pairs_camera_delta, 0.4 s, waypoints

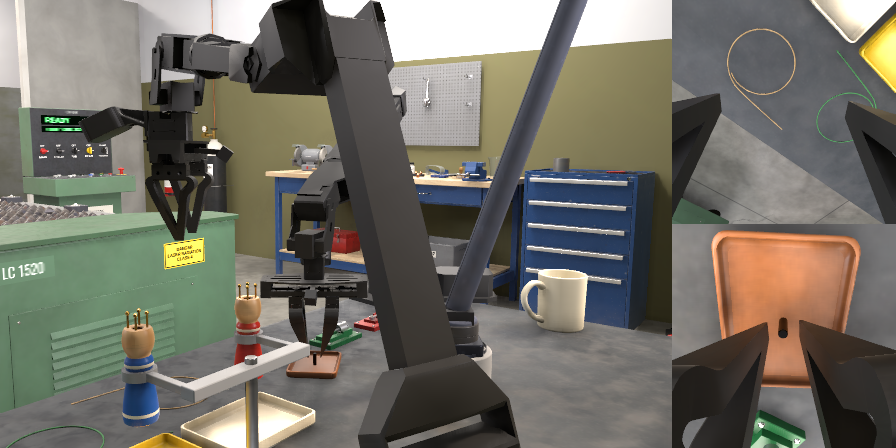R -31 178 911, 0 99 13, -100 0 0, 16. L -184 3 762, -1 99 11, 0 11 -99, 66. Camera 327, 0 -99 -13

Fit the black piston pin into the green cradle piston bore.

R: rotation rx=-0.1 ry=+0.1 rz=-0.1 grip=-16 | L: position x=+0 y=+1 z=+1 rotation rx=+0.4 ry=-0.1 rz=+0.3
